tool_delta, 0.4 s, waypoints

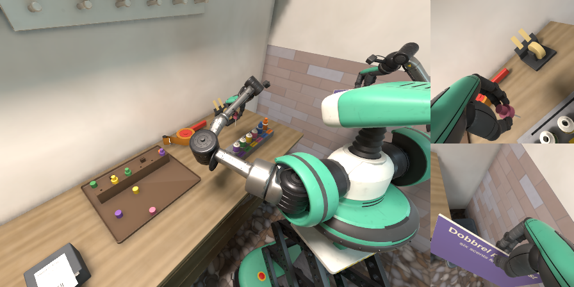R 681 374 856, 0 100 0, -1 0 100, 0, tips 15 39 124, 24 52 126, 5 53 125, -10 43 56, -22 42 51. L 112 498 837, 2 100 3, 60 1 -80, 18, tips 15 -30 124, 24 -63 125, 6 -62 124, -10 -43 56, -22 -42 51. Base. Camera 717, 1 63 77, 100 -2 0

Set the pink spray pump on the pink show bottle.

R500500500t503518493i497489495m500492496r500499500l500500500 L597520520500502508485t502479493i499512496m500509496r499500500l500500500 B500500500
